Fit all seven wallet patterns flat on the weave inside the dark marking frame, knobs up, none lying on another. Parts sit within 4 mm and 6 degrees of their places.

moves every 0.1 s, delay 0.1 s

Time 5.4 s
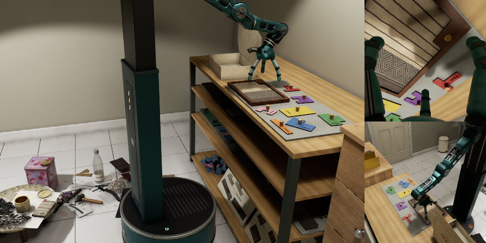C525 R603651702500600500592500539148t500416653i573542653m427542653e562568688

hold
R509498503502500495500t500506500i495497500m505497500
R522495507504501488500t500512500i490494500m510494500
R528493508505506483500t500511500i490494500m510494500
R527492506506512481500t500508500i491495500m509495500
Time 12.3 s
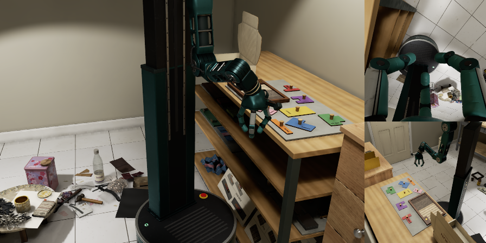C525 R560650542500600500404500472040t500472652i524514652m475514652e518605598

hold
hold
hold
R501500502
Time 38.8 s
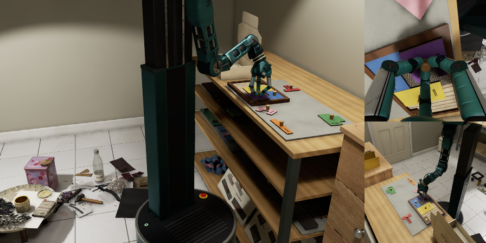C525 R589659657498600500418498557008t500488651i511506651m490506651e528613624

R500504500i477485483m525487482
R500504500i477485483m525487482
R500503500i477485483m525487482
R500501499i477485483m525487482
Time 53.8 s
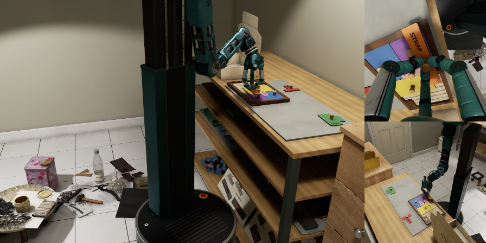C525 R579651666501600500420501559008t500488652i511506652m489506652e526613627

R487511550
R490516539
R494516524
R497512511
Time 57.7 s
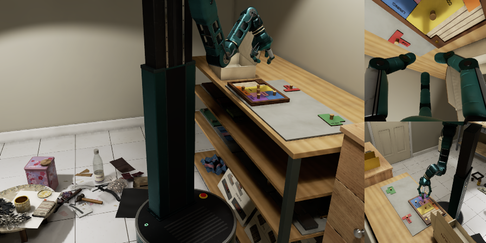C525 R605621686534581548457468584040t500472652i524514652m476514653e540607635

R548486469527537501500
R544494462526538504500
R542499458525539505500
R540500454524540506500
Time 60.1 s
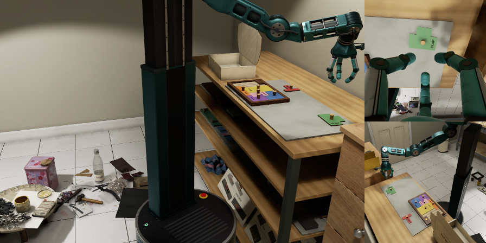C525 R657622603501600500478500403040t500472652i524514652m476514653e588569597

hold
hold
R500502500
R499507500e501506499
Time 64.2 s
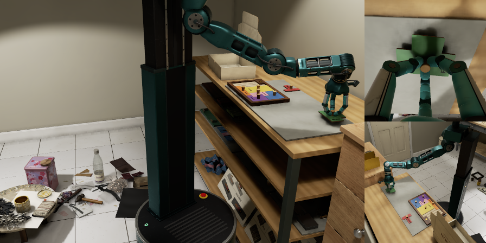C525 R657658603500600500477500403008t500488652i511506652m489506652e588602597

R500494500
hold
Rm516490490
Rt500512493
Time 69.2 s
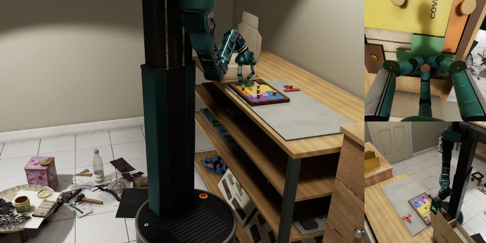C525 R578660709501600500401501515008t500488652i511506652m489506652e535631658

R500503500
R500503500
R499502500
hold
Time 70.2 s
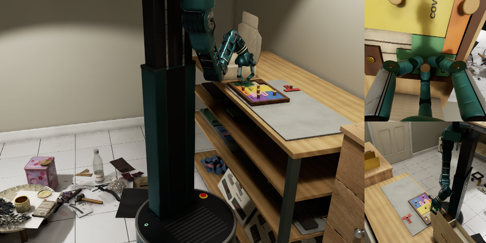C525 R578661709501600500401501515012t500486652i512507652m488507652e535631658

Rt500499499i502501499m498501499
R500500500t500498500i502501500m498501500
R500495500t500490500i508505500m491505500
R500489500t500484500i511507500m486508500
R500483500t500489500i509505500m490506500
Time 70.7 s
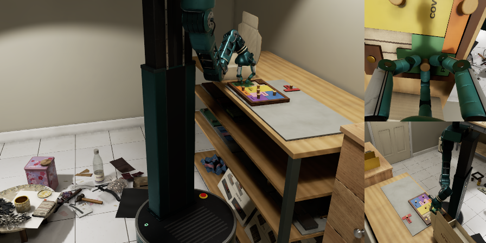C525 R578659709501600500401501515030t500476652i519511652m480511652e535631658

R501479499t500496501i505503501m495503501
R507480498
R515484497t500501500
R528491495500499501500
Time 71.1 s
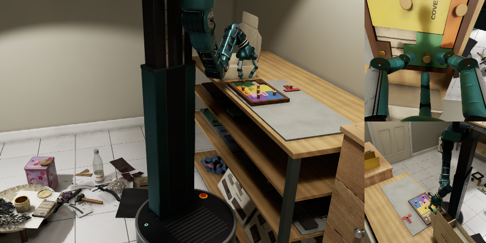C525 R581651708501600500401501515040t500472653i524514653m475514653e538628661

R541496492
R552499490500498500500
R558500489
R561500488500499500500
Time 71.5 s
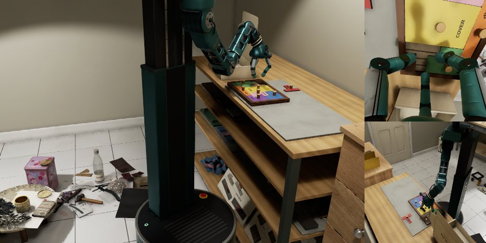C525 R602650705500600500401500513040t500472652i524514653m475514653e549623660

R561500488500498500500
R560500488
R557502489501499499500
R549507490501499499500
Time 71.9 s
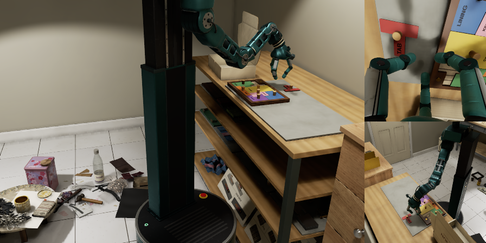C525 R628651699499600499401499511040t500472652i524514653m475514653e564612659

R537512492
R522513496501499499500
R511511499
R504507500
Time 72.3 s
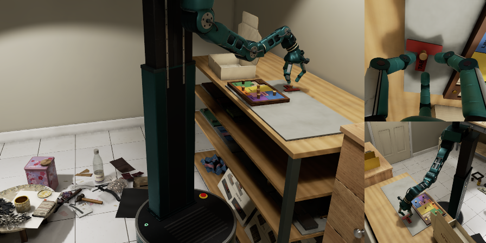C525 R639656697499600500400499510040t500472652i524514653m475514653e571606657

hold
hold
hold
R500507500t500505500i495497500m505497500
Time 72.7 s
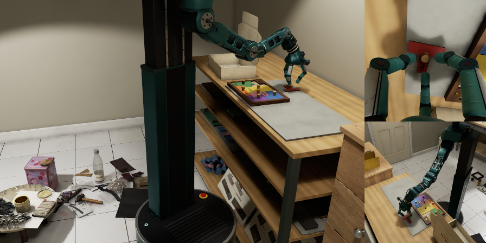C525 R639656697500600500400500510040t500472652i524514653m475514653e571606657

R500514500t500511500i490494500m510494500
R500518499t500512500i489494500m511494500
R500517500t500512500i489494500m511494500
R500510500t500505498i492496496m508495496
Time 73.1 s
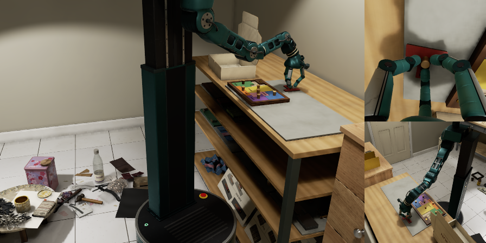C525 R639663697500600500400500510015t500485653i514508653m486508653e570607657

Rt500511494i484491490m516491490
Rt500519489i476486483m524486483
Ri478487485m522487485
Rt500518490i477486484m524486484
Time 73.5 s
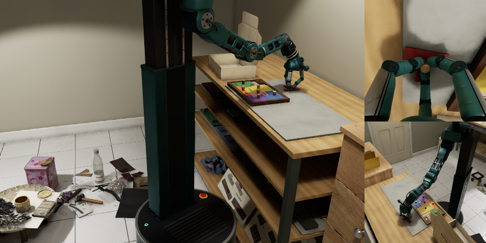C525 R639664697500600500400500510008t500488651i510506651m489506651e570607657

hold
R500496500i478487485m523486484
R500492500t500517491m523487484
R500486500
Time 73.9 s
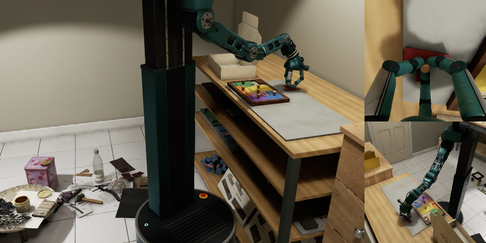C525 R639662697500600500400500510008t500488651i510506651m489506652e570607657

R499483500t500516491i479488486m522487485
R500485500m521488486
R500489499t500515492i480488487
R500494499
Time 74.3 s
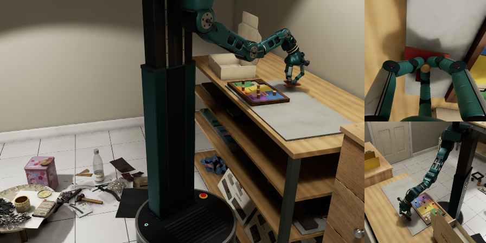C525 R639656697500600501400500510008t500488651i510506651m489506652e571606657

Ri481489488m520488487
Rt500514492m519488487
Rm519489488
R499499500i482489488
R497495501
R493491502
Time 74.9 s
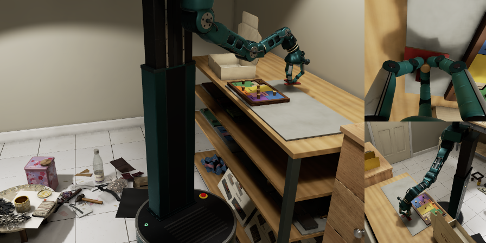C525 R639655697500600500400500510008t500488651i511506651m489506652e570606657

R482488504
R470488507499499500500
R456492511
R447497513
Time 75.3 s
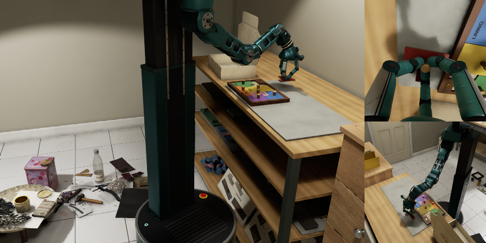C525 R627650700500600500400500509008t500488651i511506651m489506652e563613658

R442502514500499501500
R444505513
R452512511499499501500
R463517509
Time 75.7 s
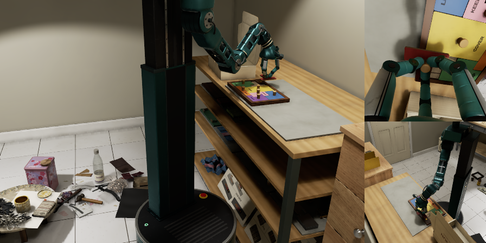C525 R604653706500600500400500508008t500488651i511506651m489506652e550623659

R477517506
R489512503
R496507501
hold
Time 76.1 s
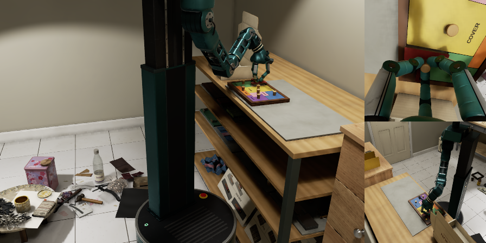C525 R597658707500600499400500508008t500488651i511506651m489506652e545626659

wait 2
R500501499
R500502499
R500504500
R500505500
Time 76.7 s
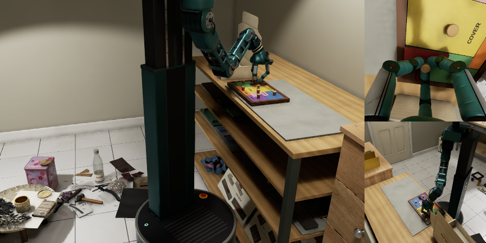C525 R597659707500600499400500507008t500488651i511506651m489506652e545626658

R499504500
R500503500
R500502500
R500502500
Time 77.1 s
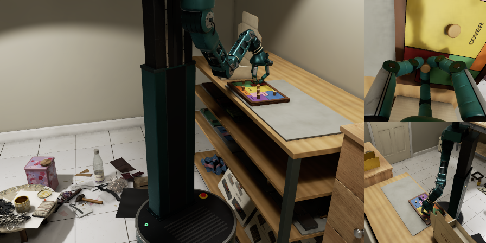C525 R597661707500600499400500507008t500488651i511506651m489506652e545627658

hold
hold
hold
R500501500t500507497i491494495m510494495
Rt500501500i499500500m501500500
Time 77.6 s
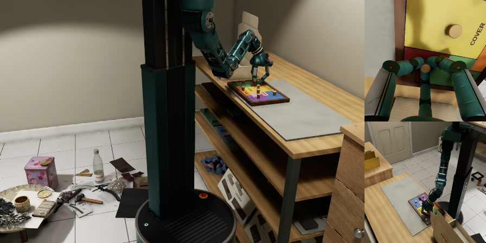C525 R597661707500600499400500507008t500488651i511506651m489506652e545627658

Rt500499500i501500500m499500500
Rt500499500i501501500m499501500
Rt500498499i501501499m499501499
R500500500t500497499i502501499m498501499
R500493500t500491500i508505500m492505500
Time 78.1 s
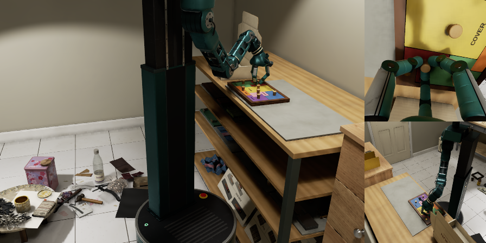C525 R597661707500600499400500507013t500485651i513507652m487508652e545627658

R500484500t500488501i511506501m489506501
R500473500t500490501
R500465500
R500461500
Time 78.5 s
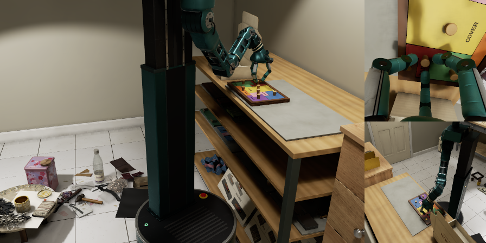C525 R597653707500600500400500507037t500473652i523513652m477513653e547624661

R500462500
R500470500
R500480500
R500491499500500501500
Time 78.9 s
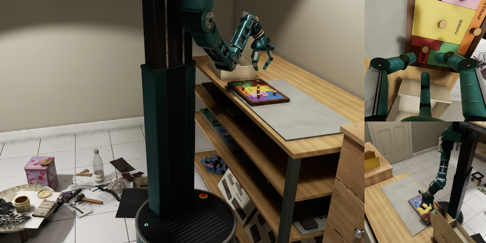C525 R597639707500600500400500507039t500472652i524514652m476514653e549619665

R500497499
hold
hold
hold
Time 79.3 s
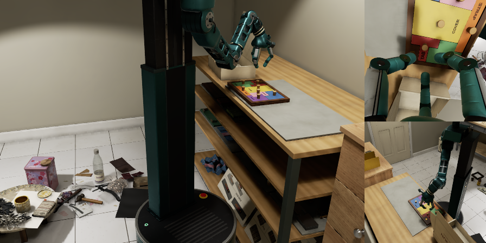C525 R597637707499600500400499507039t500472652i524514652m476514653e550618665

hold
hold
hold
hold
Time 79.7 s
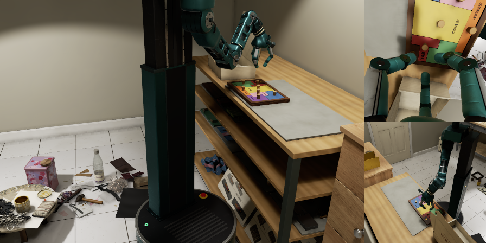C525 R597637707499600500400499507039t500472652i524514652m476514653e550618665

hold
hold
hold
hold
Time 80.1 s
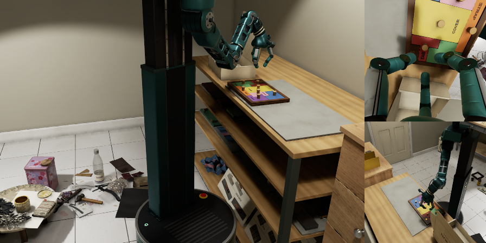C525 R597637707499600500400499507039t500472652i524514652m476514653e550618665

done
